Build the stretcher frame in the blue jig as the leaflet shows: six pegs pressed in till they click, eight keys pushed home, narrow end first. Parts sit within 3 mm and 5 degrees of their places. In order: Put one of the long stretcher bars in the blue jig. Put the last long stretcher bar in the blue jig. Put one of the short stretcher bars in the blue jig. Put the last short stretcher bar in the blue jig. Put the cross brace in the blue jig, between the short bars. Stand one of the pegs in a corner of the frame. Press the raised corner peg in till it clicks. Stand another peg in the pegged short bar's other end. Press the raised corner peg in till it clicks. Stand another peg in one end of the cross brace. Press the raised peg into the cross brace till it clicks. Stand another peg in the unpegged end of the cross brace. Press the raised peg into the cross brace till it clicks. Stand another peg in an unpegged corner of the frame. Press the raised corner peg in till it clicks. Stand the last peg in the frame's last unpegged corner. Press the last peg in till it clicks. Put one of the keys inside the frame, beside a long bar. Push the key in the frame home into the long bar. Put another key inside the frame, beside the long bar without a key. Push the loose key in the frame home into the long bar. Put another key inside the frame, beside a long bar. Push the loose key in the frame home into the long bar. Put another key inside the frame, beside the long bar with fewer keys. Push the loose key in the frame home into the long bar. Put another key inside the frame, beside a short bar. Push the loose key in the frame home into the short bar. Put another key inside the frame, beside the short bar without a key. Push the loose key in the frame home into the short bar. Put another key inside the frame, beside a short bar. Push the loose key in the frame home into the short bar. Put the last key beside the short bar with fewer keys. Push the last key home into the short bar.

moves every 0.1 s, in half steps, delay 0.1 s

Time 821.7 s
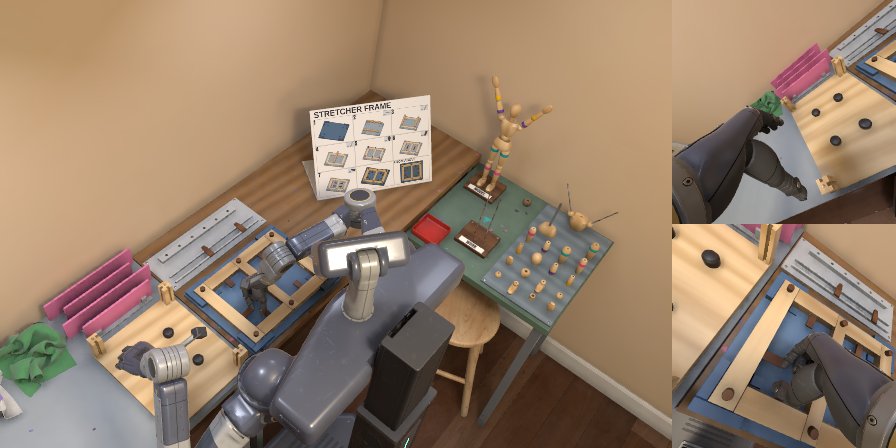C549 R476885502516593466429535562013t515527624i515567626m506544574r490541566l479539559e545833555 L422840427500600500576500435096t515512623i521394624m504394625r487393622l472396602e441847359

hold
R496498491i501498499
hold
R498498493t500499500
R504498501
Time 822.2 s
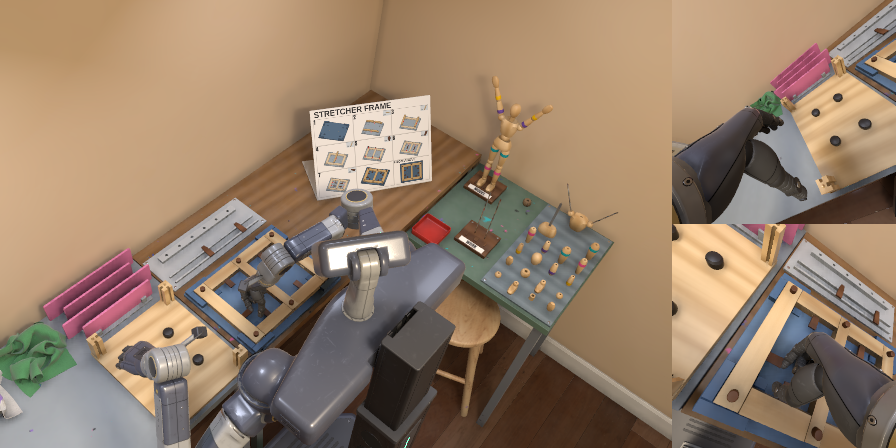C549 R475885501516593467429534562013t515527624i515567625m506544574r490541566l479539559e543833555 L422840427500600500576500435096t515512623i521394624m504394625r487393622l472396602e441847359

R508494508i501499500
R508482508500502502500e511484505
R501468511501510502500
R479468536507534504500i499501500
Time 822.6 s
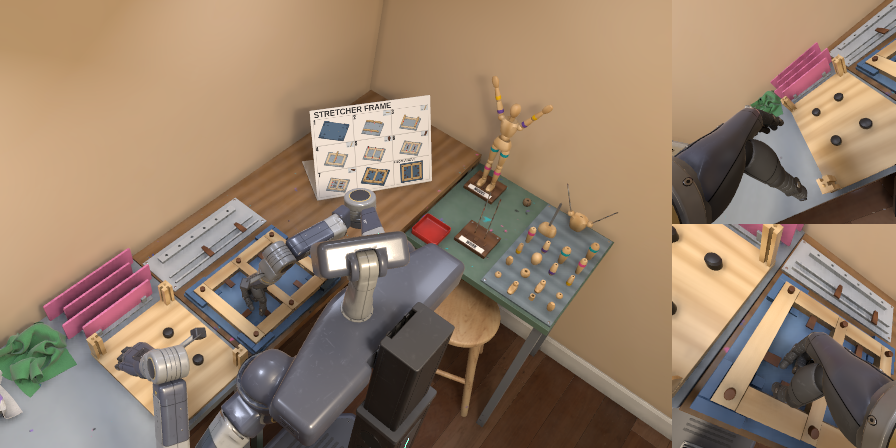C549 R476885502515593466429534562013t515527624i516566625m506544574r490541566l479539559e546832556 L421840426500600500576500435096t515512623i521394624m504394625r487393622l472396602e441847359

R456474567511560507500
R439484586515576508500e458488494
R433494593517582506500e441486487
R429496594519582505500e431488481
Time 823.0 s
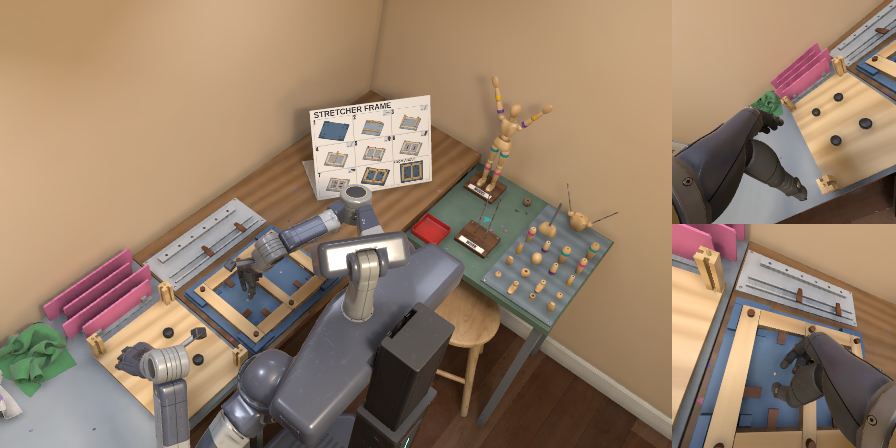C549 R467878515498596470459526587013t515527624i515566625m506544574r490541566l479539559e540829555 L421840427500600500576500435096t515512623i521394624m504394625r487393622l472396602e441847359

R429498594520582503500e417490469
R432500590519580499500e415488462
R433500584517574496500
R443498572516564496500
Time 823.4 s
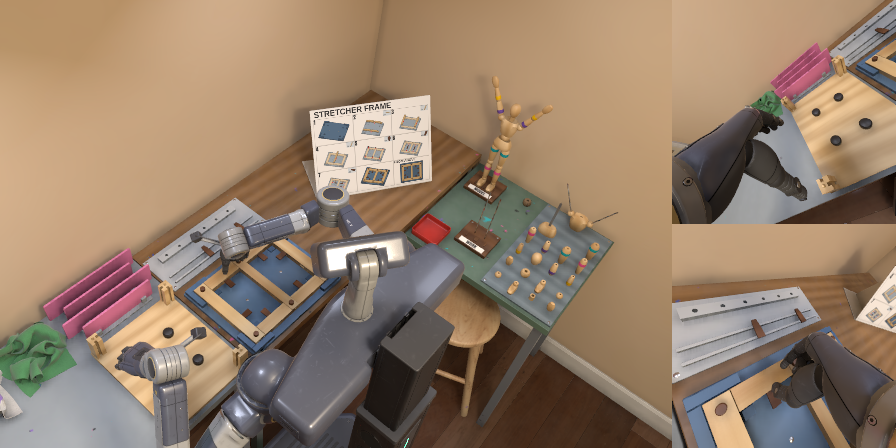C549 R450878536484598490518513598013t515527624i515567625m506544574r490541566l479539559e523826549 L421840427500600500576500435096t515512623i521394624m504394625r487393622l472396602e441847359

R455500557512552495500
R461502550510544494500
R469508542509536496500
R483518525506524500500
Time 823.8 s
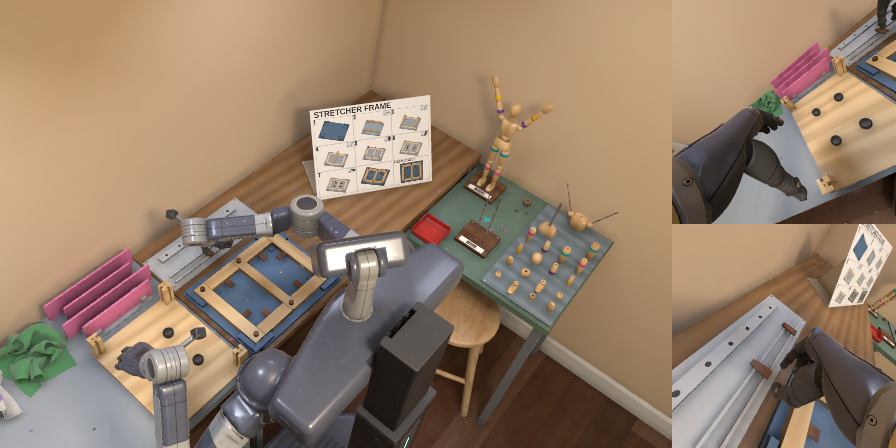C549 R439879551488599505557503582013t515527624i515567625m506544574r490541566l479539559e506825537 L421840427500600500576500435096t515512623i521394624m504394625r487393622l472396602e441847359

R496522509502512500500
R501512502
hold
R504500501
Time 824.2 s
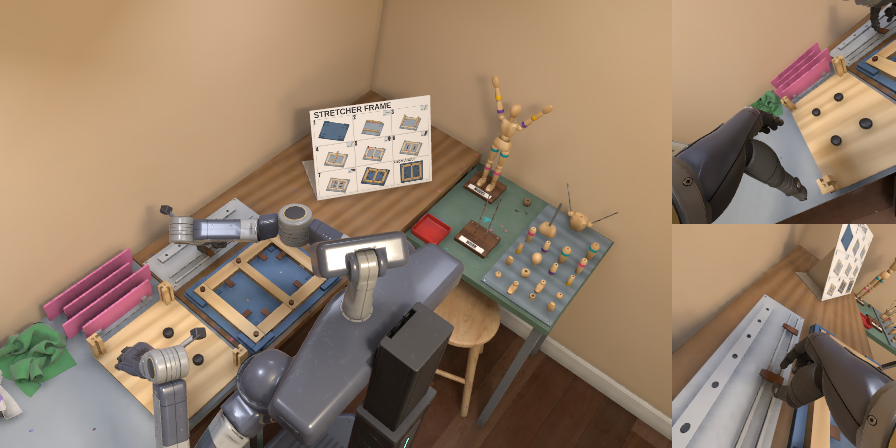C549 R436882554490599509567500574013t515527624i515567625m506544574r490541566l479539559e501826531 L421840427500600500576500435096t515512623i521394624m504394625r487393622l472396602e441847359

hold
R502506500
R500520500
R500528498
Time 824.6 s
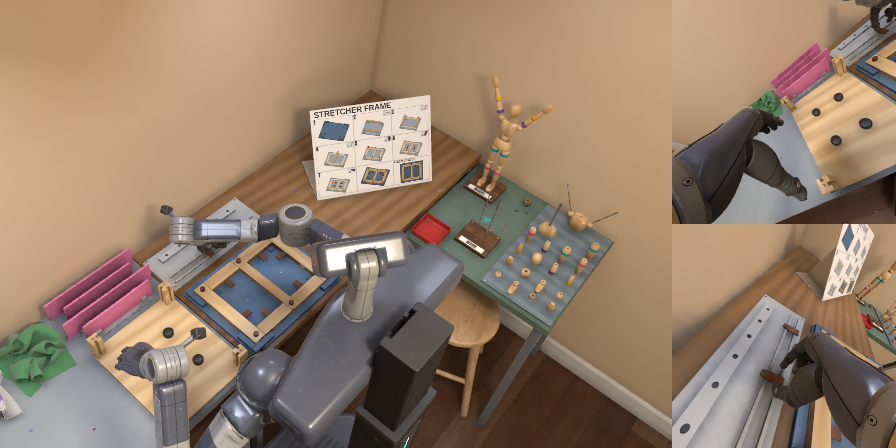C549 R436883555489599509567500575013t515527624i515567625m506544574r490541566l479539559e501826531 L421840427500600500576500435096t515512623i521394624m504394625r487393622l472396602e441847359

R502524499502502500500
R502514500
R502506500500500500500
hold
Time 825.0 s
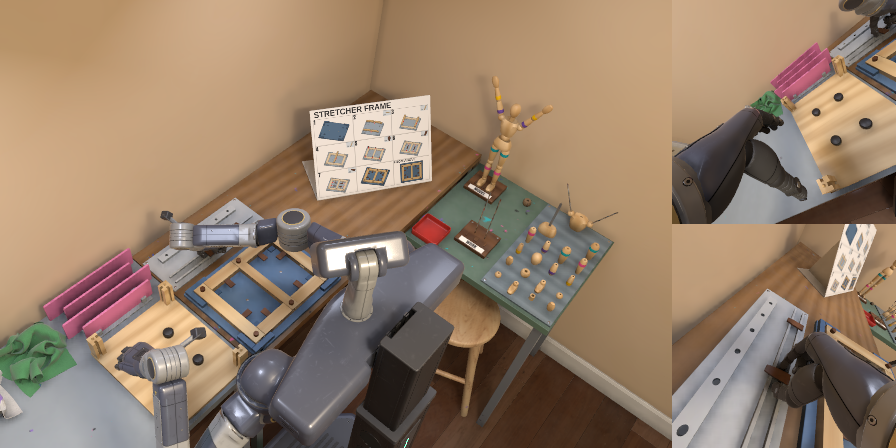C549 R436888554490599510567500574013t515527624i515567625m506544574r490541566l479539559e500829529 L421840427500600500576500435096t515512623i521394624m504394625r487393622l472396602e441847359

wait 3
R504498501
hold
hold
R504498499
hold
hold
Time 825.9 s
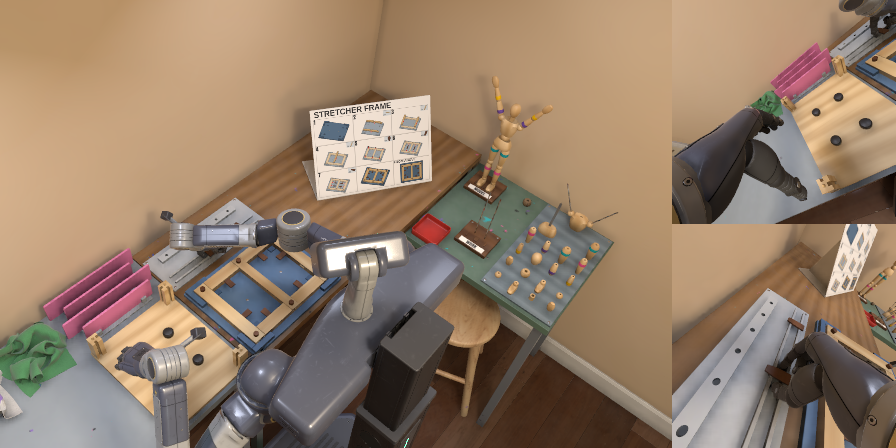C549 R436888555490599510567500574013t515527624i515567625m506544574r490541566l479539559e500829529 L421840427500600500576500435096t515512623i521394624m504394625r487393622l472396602e441847359

Rt500504500i500496500
hold
Ri500496500
Rt500503500i500496500
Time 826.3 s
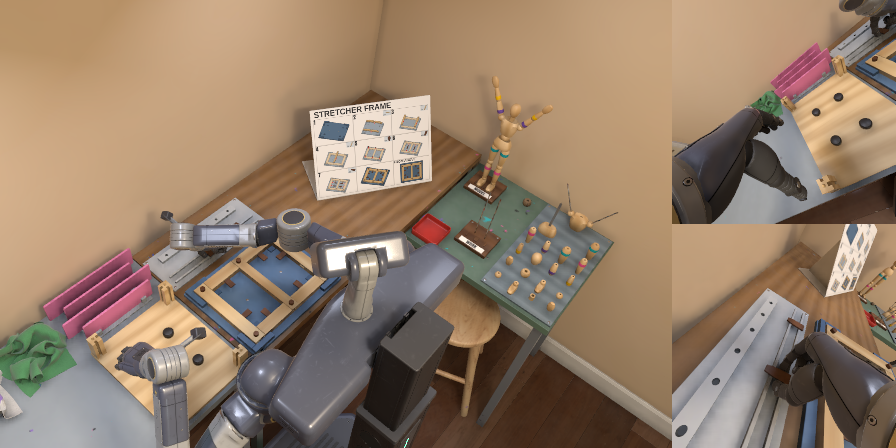C549 R436888555490599510567500574010t515529624i515564625m506544574r490541566l479539559e500829529 L421840427500600500576500435096t515512623i521394624m504394625r487393622l472396602e441847359

Rt500503500i500496500
Ri500496500
Ri500498499
Rt501508498i501492497m500500498r500500499l500500499
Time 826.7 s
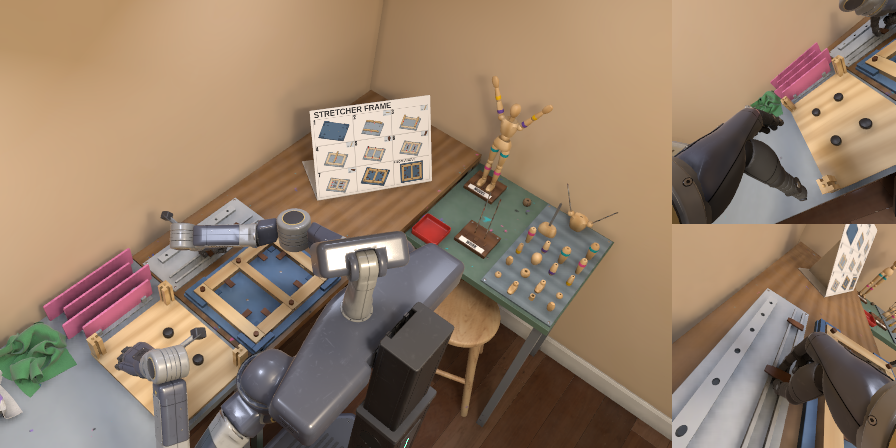C549 R436888555490599510567500574006t515531624i515561626m506544574r490541566l479539559e500829529 L421840427500600500576500435096t515512623i521394624m504394625r487393622l472396602e441847359

Rt502514496i503486495m500500497r500500497l500500497
Rt502516495i503485495m500500497l501500497
Rt502516495i503485495m500500497r500500497
Rt502516495m500500497r500500497l501501498
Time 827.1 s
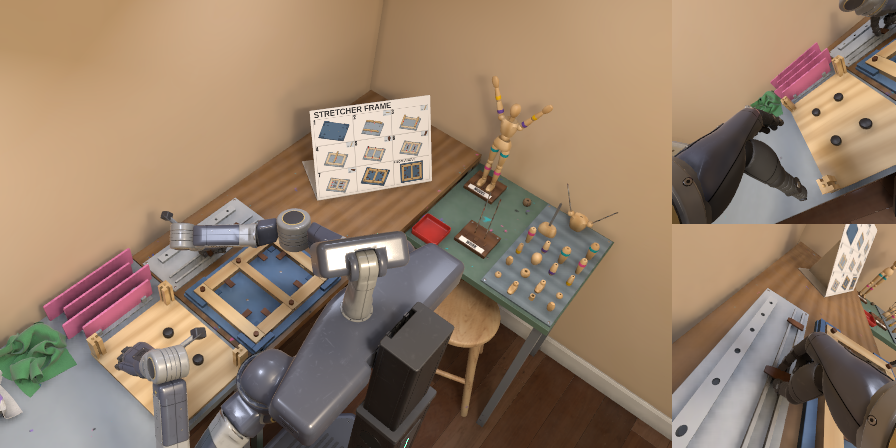C549 R436888555490599510567500574004t515532624i517559625m506544571r490540563l479539557e500829529 L421840427500600500576500435096t515512623i521394624m504394625r487393622l472396602e441847359

R504496501m500500497l500500498
R504488501i501485494m500500497r500500497l500500498
R502480499500496500500m500500497l500500498e499482506
R502474499499490498500m500500497r500501497l500501498e506482510
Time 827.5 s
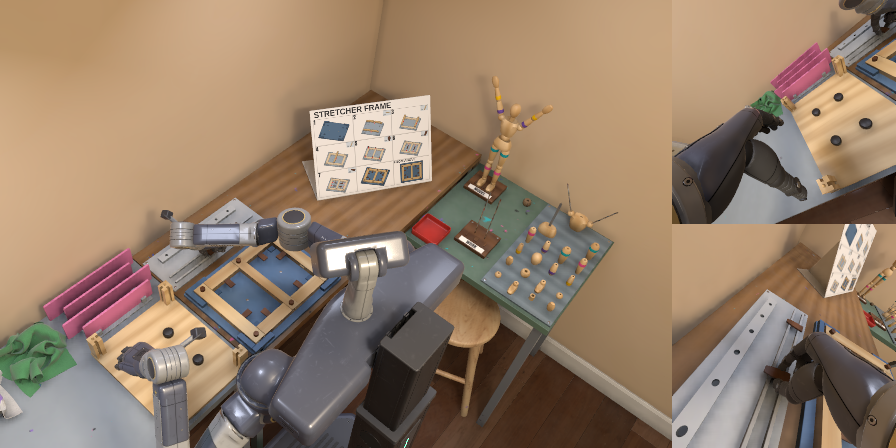C549 R436887555490599509567500574004t515533624i517559625m506544568r490540560l479540554e500828529 L421840427500600500576500435096t515512623i521394624m504394625r487393622l472396602e441847359

R509470490497476497500e520486528
R519466472495454495500m500500497r500501498l500501498
R532468456494436490500
R540476440495426486500
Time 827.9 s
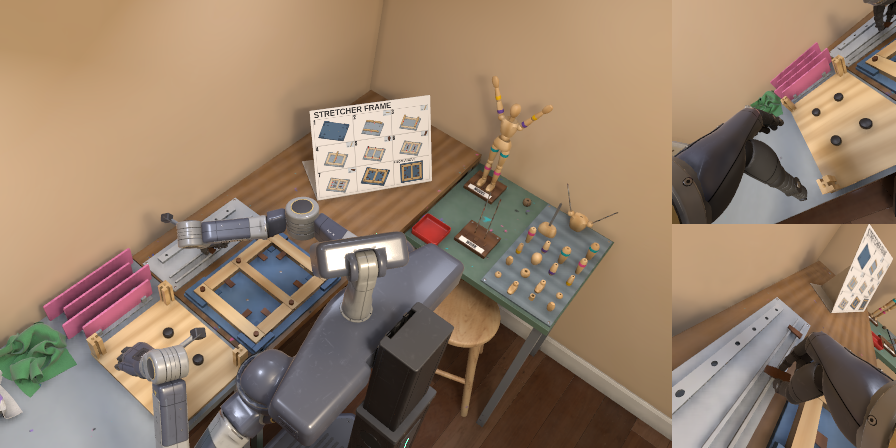C549 R438880550492600504545500589004t515533624i516559625m507544564r490541557l478541552e506825536 L421840427500600500576500435096t515512623i521394624m504394625r487393622l472396602e441847359

R543488426498420485500m500501499r499501499l500501499e555488545
R545496420500416485500e548486537
R545500420500416485500e546486532
R545500420501416486500e535482523
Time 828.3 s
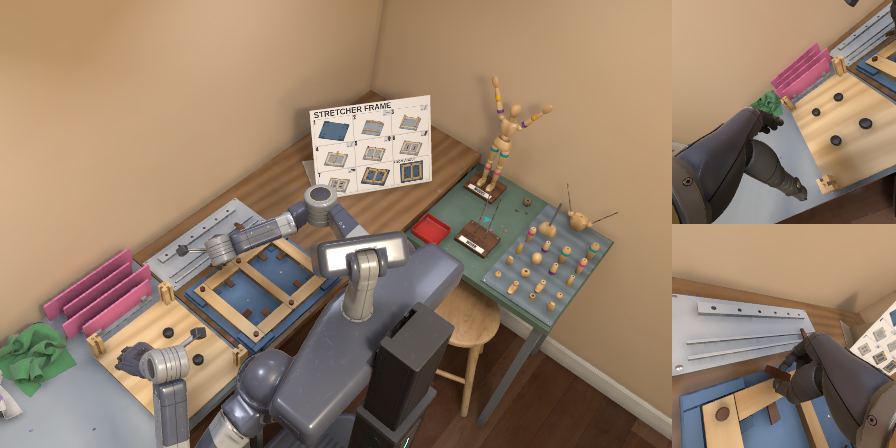C549 R448878534501600501484499599004t515533624i516559625m507545563r490542556l478542551e517822546 L421840427500600500576500435096t515512623i521394624m504394625r487393622l472396602e441847359

R544502422505418487500e532480520
R543508428507422487500e527488515
R535514443506436491500e522492512
R518526468501464494500
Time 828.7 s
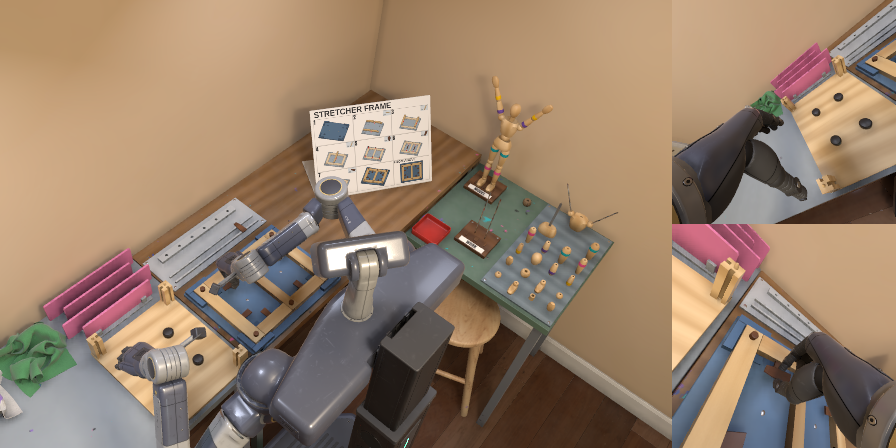C549 R457879518508599510431499572004t515533624i516559625m507545563r490542556l478542551e525819551 L421840427500600500576500435096t515512623i521394624m504394625r487393622l472396602e441847359

R505530489
R497522495
R495510495500500502500
R497502495
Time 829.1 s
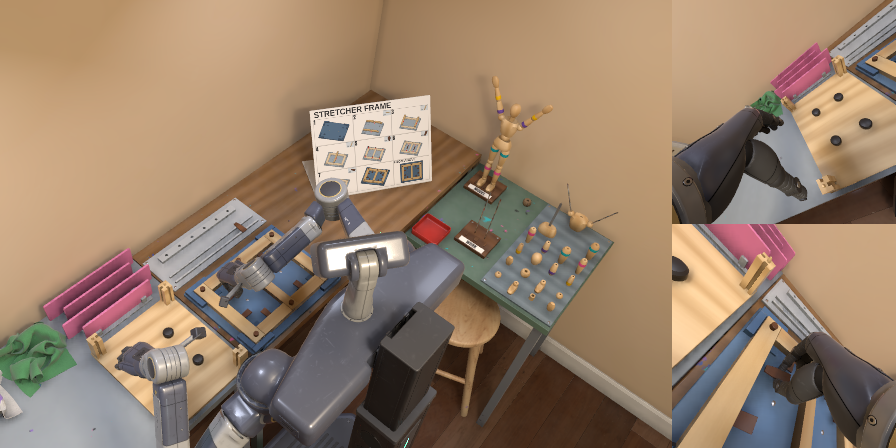C549 R458885515509599511424500565004t515533624i516559625m507545563r490542556l478542551e525820551 L421840427500600500576500435096t515512623i521394624m504394625r487393622l472396602e441847359

hold
hold
Rt503517494r500501499
hold
R499500498500502500500
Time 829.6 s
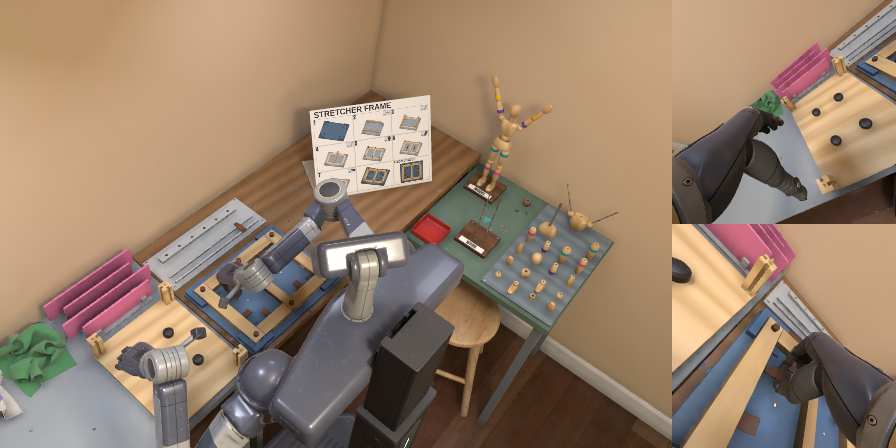C549 R458885515508599511424500565004t515533624i516559625m507545563r490542556l478542551e525821551 L421840427500600500576500435096t515512623i521394624m504394625r487393622l472396602e441847359

R496502493500504500500
R494502490
R495500495498500501500
R500502498489500510500
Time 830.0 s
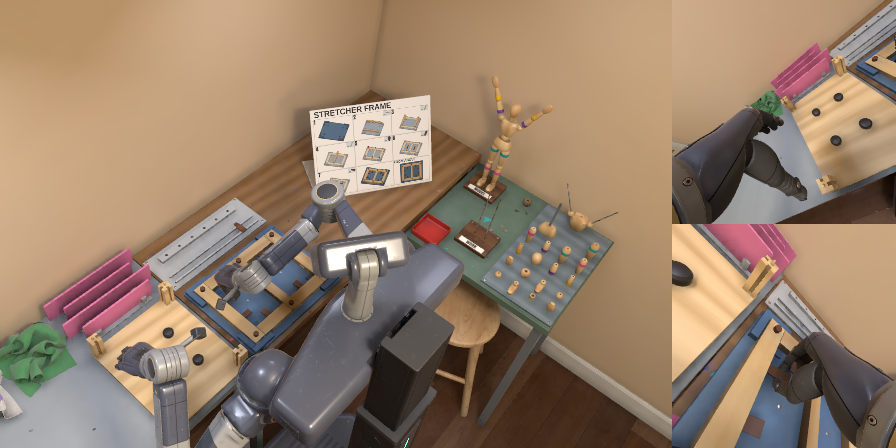C549 R457885514509599510425500566004t516533624i516559625m507545563r490543556l478542551e523822550 L421840427500600500576500435096t515512623i521394624m504394625r487393622l472396602e441847359

R502506499482500516500e544516521
R504508501476500521500
R502508499479500519500
R500504498487500511500
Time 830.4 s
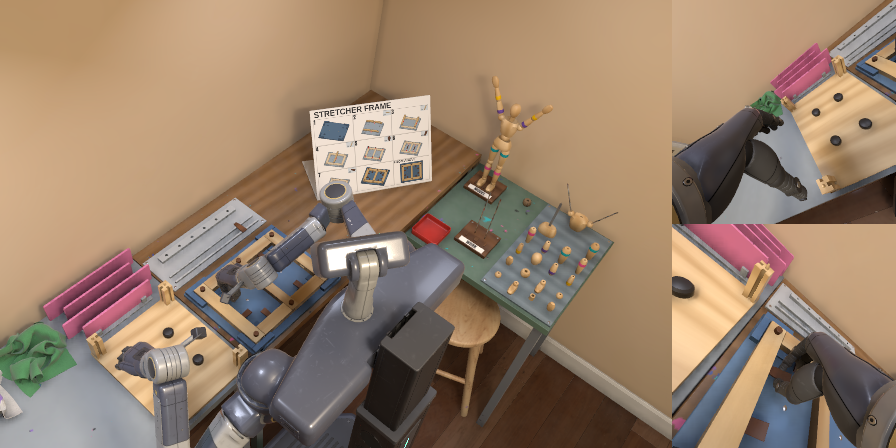C549 R456887513499600498425500566004t515533624i516560625m507545563r490543556l478542551e531825553 L421840427500600500576500435096t515512623i521394624m504394625r487393622l472396602e441847359

hold
hold
R501498496
Rt503510497i502490497
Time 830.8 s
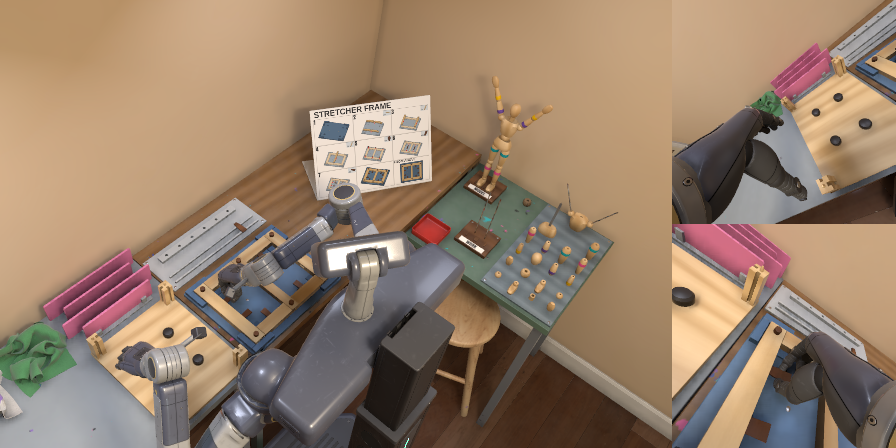C549 R456887513494600492425500566004t514533624i516560625m507545563r490543556l478542551e535828554 L422840427500600500576500435096t515512623i521394624m504394625r487393622l472396602e441847359

R502498499t500502499i500498499
R502498500t500499500i500501500
Rt500498500i500502500
Rt500497500i500503500
hold
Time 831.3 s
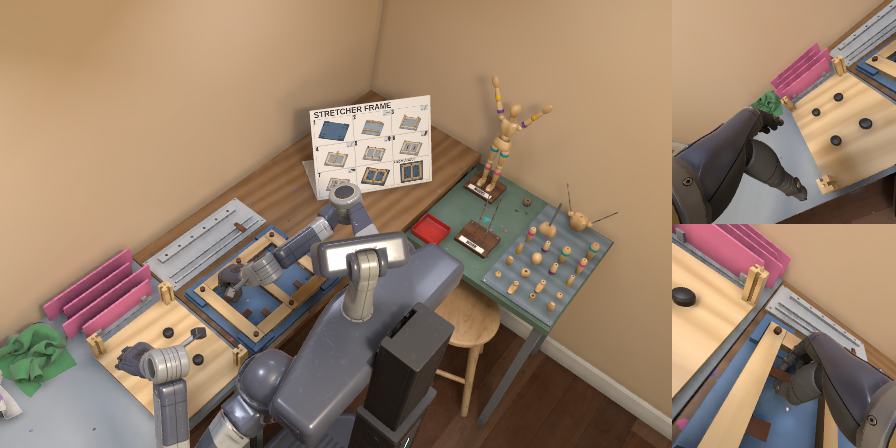C549 R456887513494600492425500566007t514532624i515561625m507545563r490543556l478542551e536828554 L421840427500600500576500435096t515512623i521394624m504394625r487393622l472396602e441847359

Rt500498500
Ri500502500m500498503r500498504l500498504
R502498500t501499500m500499503r500499503l500499503
R502492500t501499500m500499508r500498507l501498506
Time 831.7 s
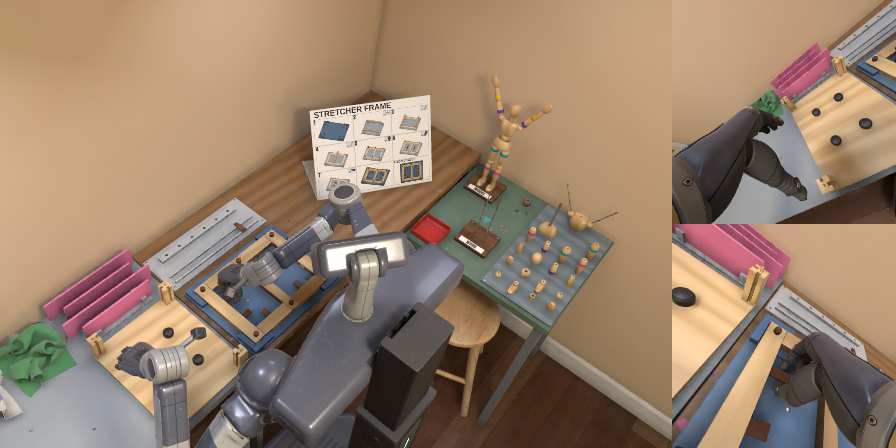C549 R456887513494600492425500566010t514529624i516564625m507545563r490542556l478541551e536827554 L421840427500600500576500435096t515512623i521394624m504394625r487393622l472396602e441847359

R504484501i500501500m500500505r500499504l501500503
R507474504i499501500l500500503e505478505
R514468510498500500500m500500502r500500502l500500502
R527476515492500498500t500499501r500500502
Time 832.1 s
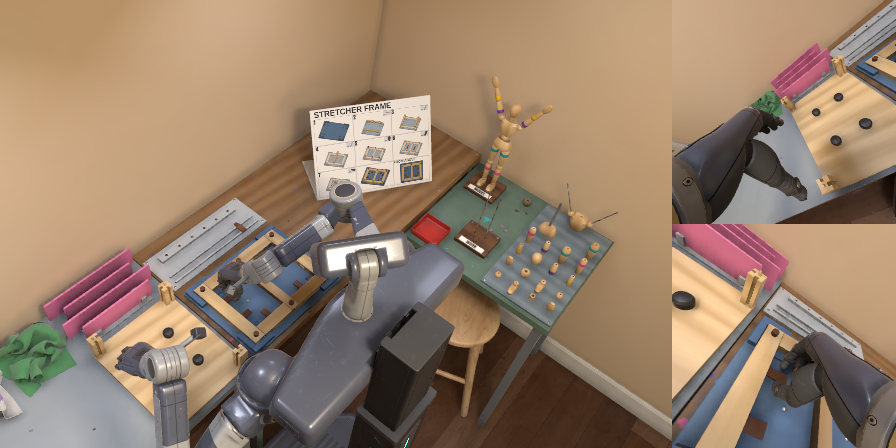C549 R456885513494600493425500566011t515528624i516566625m507543570r490540562l478540556e536825555 L421840427500600500576500435096t515512623i521394624m504394625r487393622l472396602e441847359

R539490516488500497500m500500502r500500502
R541502510488498497500m499500502r500500502l501500501
R532508504488498497500m499500502r500500502
R516504500m500500502
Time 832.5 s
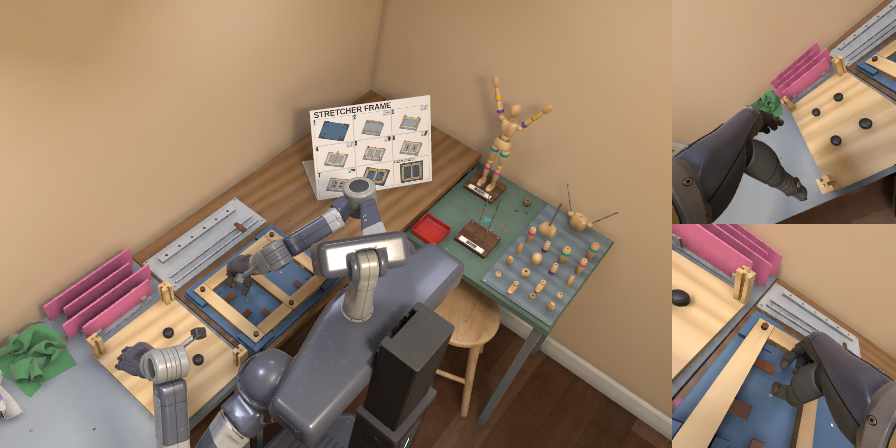C549 R463881516496599486425506565013t515527625i515567625m507543572r490540565l478540558e546824557 L421840427500600500576500435096t515512623i521394624m504394625r487393622l472396602e441847359

Rl500499501
hold
hold
R502500500
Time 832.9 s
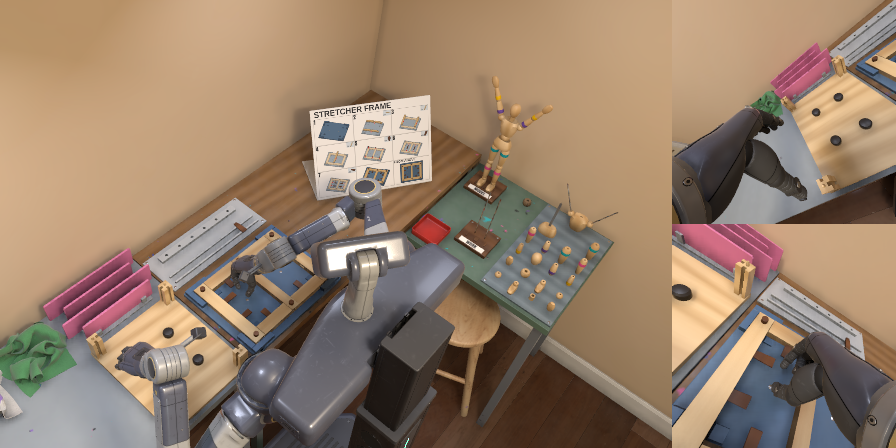C549 R465882516496598483425509565013t515527625i515567625m507543574r490540566l479539559e549825558 L421840427500600500576500435096t515512623i521394624m504394625r487393622l472396602e441847359

hold
R502502500
hold
R502500500
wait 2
R502514499
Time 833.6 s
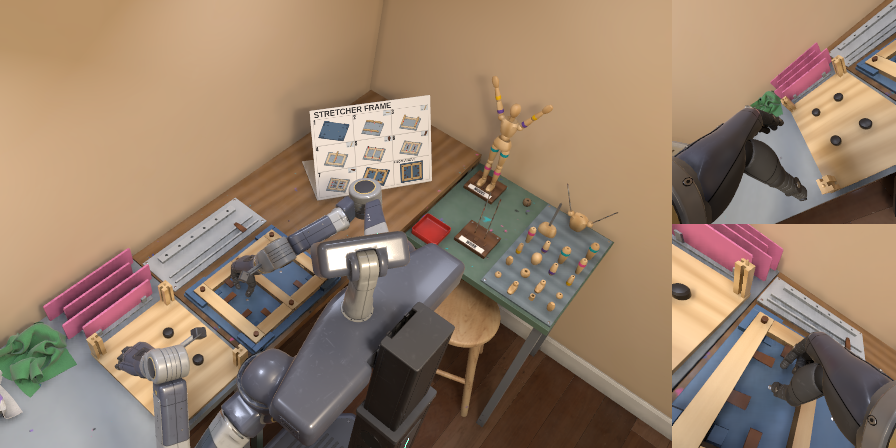C549 R465882516497598483425509565013t515527625i515567625m507543574r490540566l478539560e549825558 L421840427500600500576500435096t515512623i521394624m504394625r487393622l472396602e441847359

R500528498498500500500
R496520493e490508498
R491506487
R489500485
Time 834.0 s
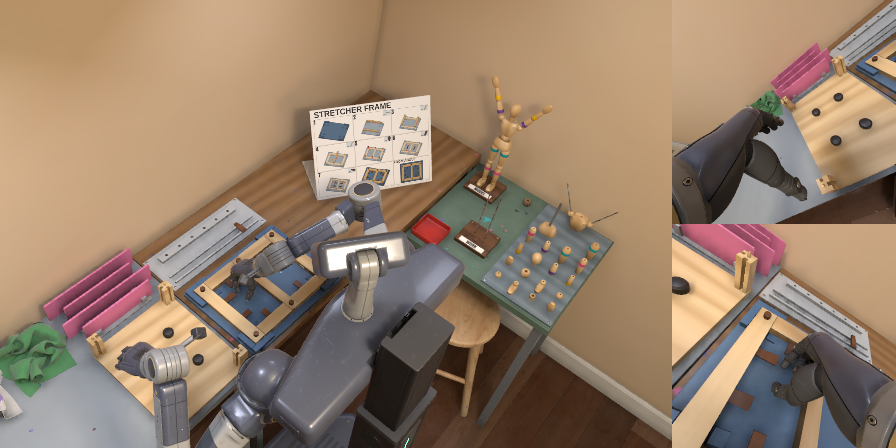C549 R465886516497598482425510565013t515527625i515567625m507543574r490540566l478539560e548827557 L421840427500600500576500435096t515512623i521394624m504394625r487393622l472396602e441847359

R489500485
R488498481500500502500
R489498479
R490498481
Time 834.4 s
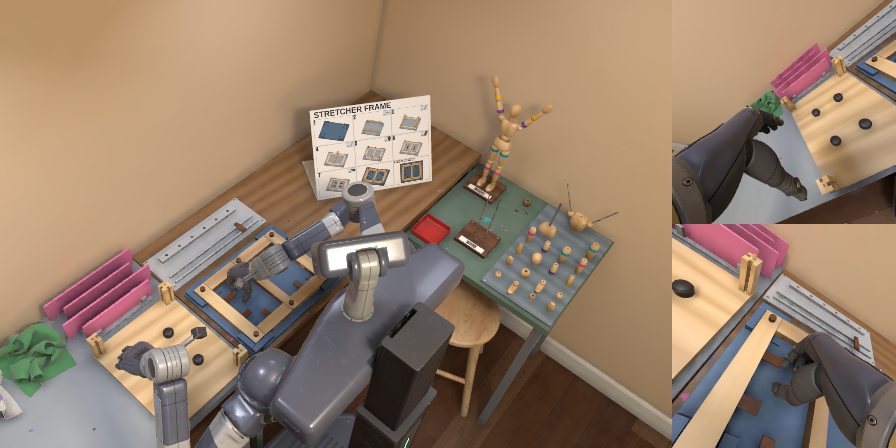C549 R463887513497598482425509566013t515527625i515568625m507543574r490540566l478539560e544828556 L422840427500600500576500435096t515512623i521394624m504394625r487393622l472396602e441847359

Ri501498500
Ri501497500
hold
R498498493
R506498501
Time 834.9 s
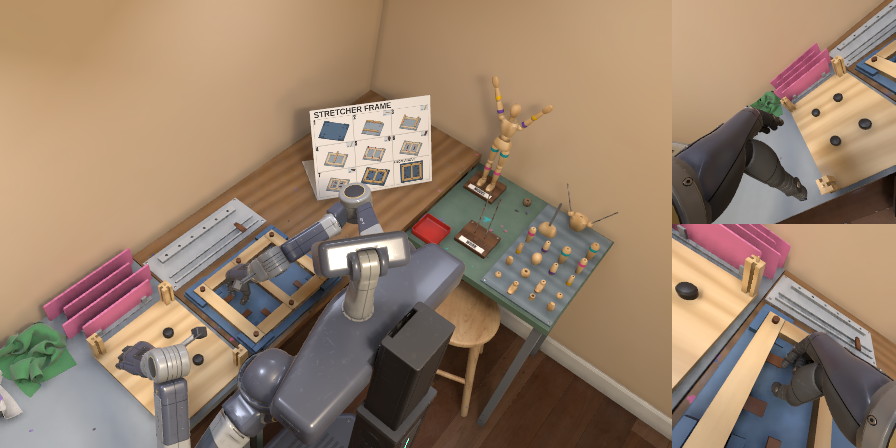C549 R462887512497598482426509566013t515527625i515567626m507543574r490540566l478539560e542828556 L422840427500600500576500435096t515512623i521394624m504394625r487393622l472396602e441847359

R512496509500496502500
R510484509502496500500e513482505
R505468512504490499500i500500499
R498462541507464498500i499501500
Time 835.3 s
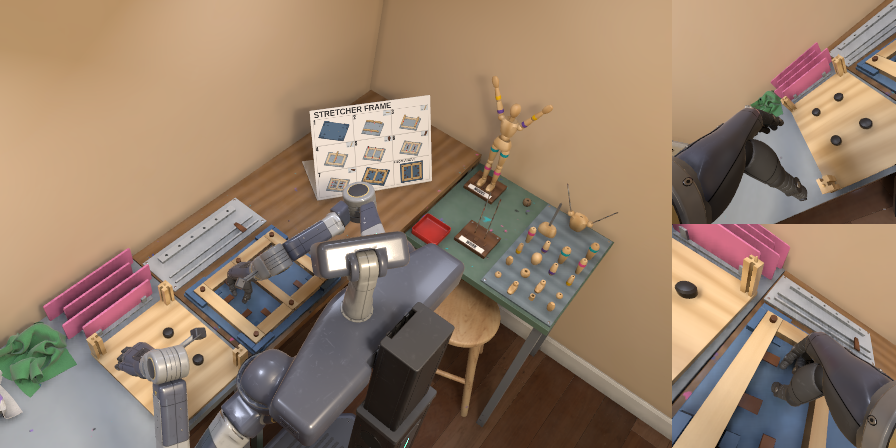C549 R463885513497598483424509565012t515527625i516565626m507543574r490540566l478539560e545827557 L421840426500600500576500435096t515512623i521394624m504394625r487393622l472396602e441847359

R495466577511440497500e564442514
R494478591513436497500e561438511
R495492587513440499500e544462505
R495498585512440501500
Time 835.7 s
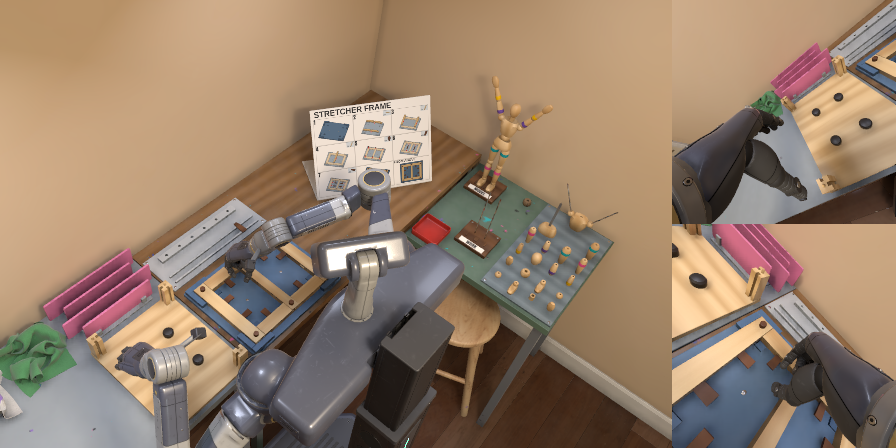C549 R462879528504599490406507534013t515527625i515566626m507543574r490540566l478539560e555815559 L421840427500600500576500435096t515512623i521394624m504394625r487393622l472396602e441847359

R495498585514442503500
R496498581513442505500
R498498582511442505500
R497500586511442507500
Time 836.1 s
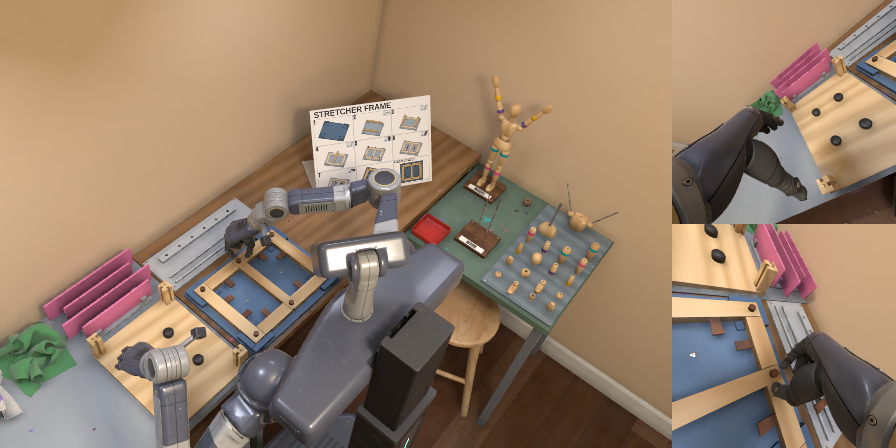C549 R461878547504600502400504491013t515527625i515566626m507543574r490540566l478539560e561817559 L421840427500600500576500435096t515512623i521394624m504394625r487393622l472396602e441847359

R497500588513440507500e473558493
R497500586512438509500e457554491
R500502582510440509500
R500504581510444509500
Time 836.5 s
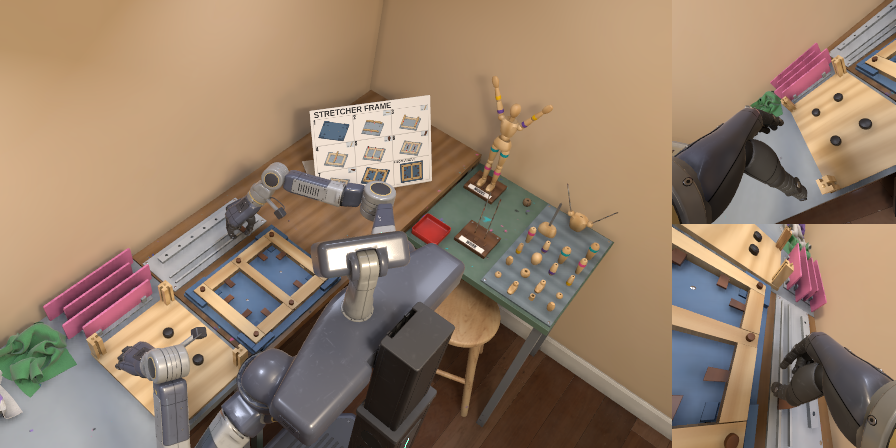C549 R459878567496599509414501449013t515527625i515566626m507543574r490540566l478539560e556829558 L421840427500600500576500435096t515512623i521394624m504394625r487393622l472396602e441847359

R499512560506458508500
R499524529503476505500
R501522511503490503500
hold
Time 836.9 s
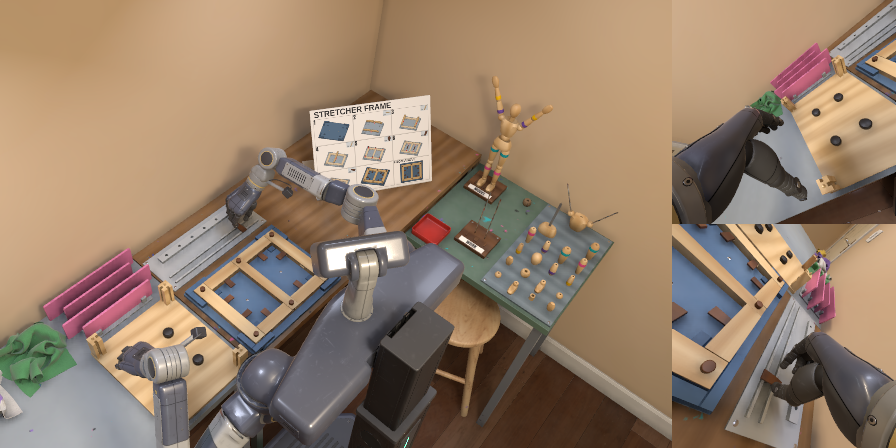C549 R458882579487599510434499425013t515527625i515566626m507543574r490540566l478539560e544830556 L421840427500600500576500435096t515512623i521394624m504394625r487393622l472396602e441847359

hold
hold
hold
hold
hold
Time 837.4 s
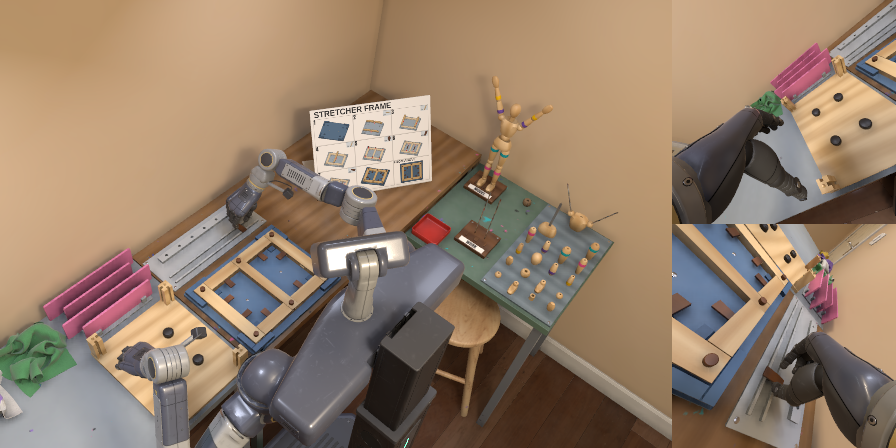C549 R458883580487598511435500424013t515527625i515566626m507543574r490540566l478539560e544831556 L421840427500600500576500435096t515512623i521394624m504394625r487393622l472396602e441847359

R500496498
hold
hold
hold
R502514499
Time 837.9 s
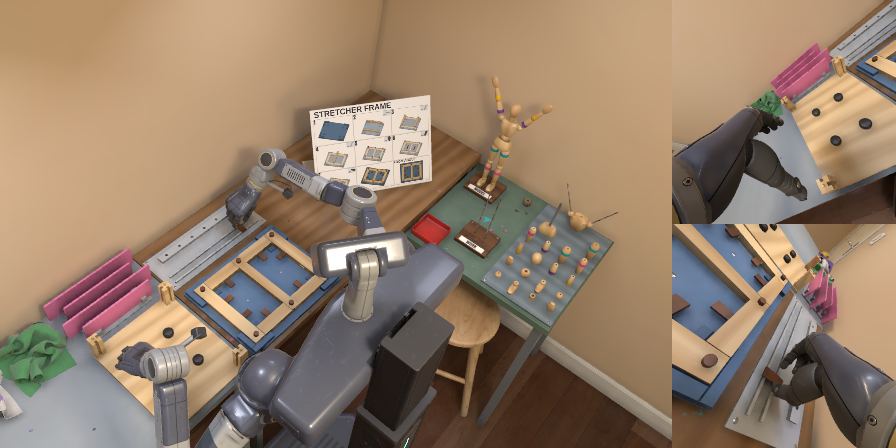C549 R458882580487598511435500424013t515527625i515566626m507543574r490540566l478539560e544831556 L421840427500600500576500435096t515512623i521394624m504394625r487393622l472396602e441847359

R500528498499500498500
R500528498
R502520499500500500500
hold
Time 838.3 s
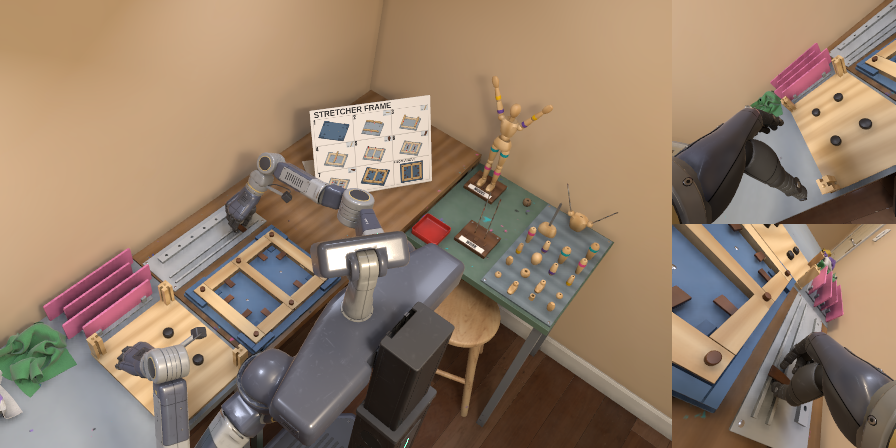C549 R458888580488599511435500424013t515527625i515566626m507543574r490540566l478539560e542833555 L421840427500600500576500435096t515512623i521394624m504394625r487393622l472396602e441847359

R502500499
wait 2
Rt500506500i501494500
hold
Rt500506500i501494500
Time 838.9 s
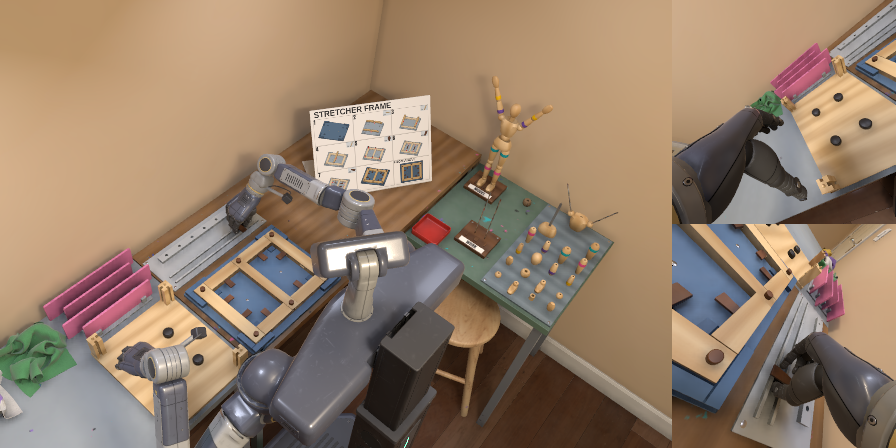C549 R458888580487599511435500424011t515528625i515565626m507543574r490540566l478539560e543833555 L421840427500600500576500435096t515512623i521394624m504394625r487393622l472396602e441847359

Rt500506500i500494500
Rt500505499i500495499
Rt501511496i501489496m500500498r500500498l501501498
Rt502517493i503484493m500500497r500500497
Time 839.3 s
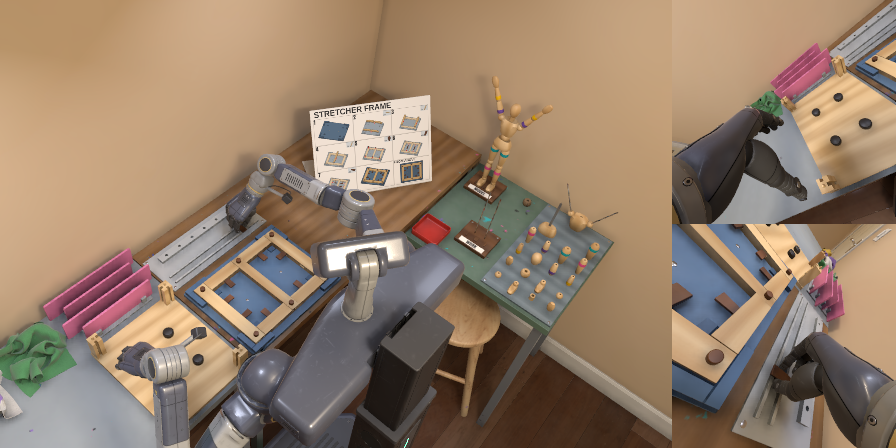C549 R458888580487599511435500424005t515532625i515561626m507543574r490540566l478539560e543833555 L421840427500600500576500435096t515512623i521394624m504394625r487393622l472396602e441847359

Rt502518493i503483493m500500497l501500497
Rt502518494i503483494m500500497r500500497l501500497
Rm500500497r500500497
R502494499m500500497r500500497l500500498
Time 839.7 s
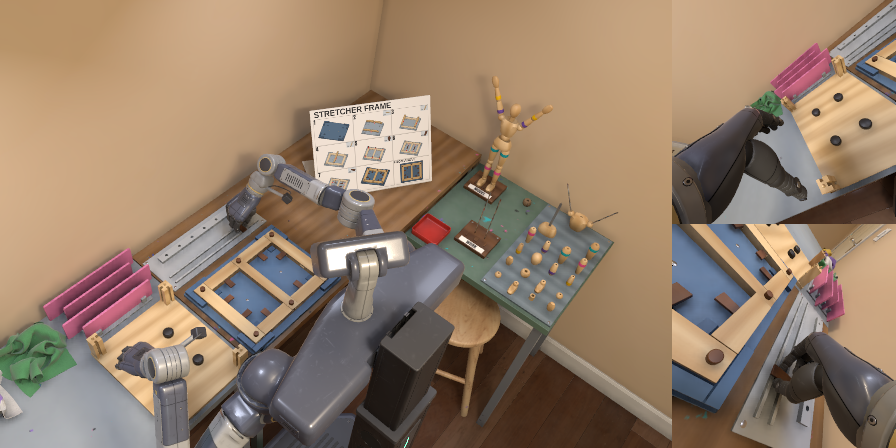C549 R458888580487599511435500424003t515534624i516560625m507543571r490540563l479539557e543833555 L421840427500600500576500435096t515512623i521394624m504394625r487393622l472396602e441847359

R502488499m500500497r500500497l500500498
R502480499500504500500
R503472497500512500500m500500497r500501497l500501498e515486508
R514466487497524497500e543486509
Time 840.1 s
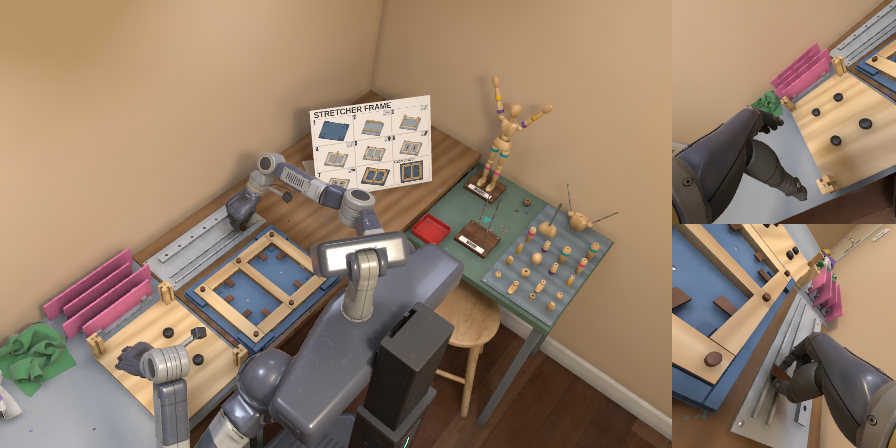C549 R458886579488599511434500425003t515534624i516560626m507544567r490540559l479540554e544833555 L421840427500600500576500435096t515512623i521394624m504394625r487393622l472396602e441847359

R533466467495540495500i503482493m500500497l500501498e578494511
R549470454493552494500e597496508
R557480444491560496500m500501498r500501499l500501499e608496498
R564490434488566497500e608494490
